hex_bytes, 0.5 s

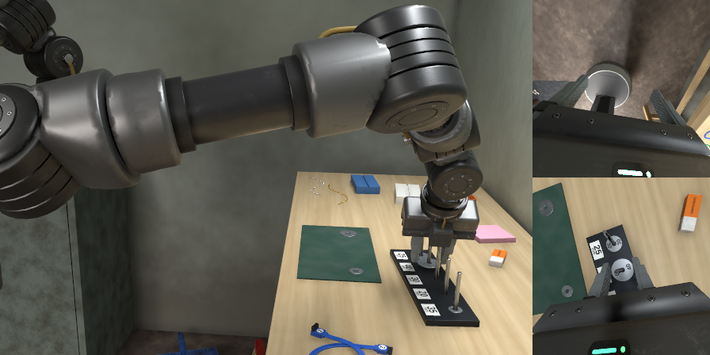R 285 367 874, 7 86 50, 99 0 -14, 38. L -353 256 932, 0 100 0, 97 0 -22, 110. Camera 399, 0 26 97, 100 -1 0

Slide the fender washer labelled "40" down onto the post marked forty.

7DB80383A804808803858800801800800800801000
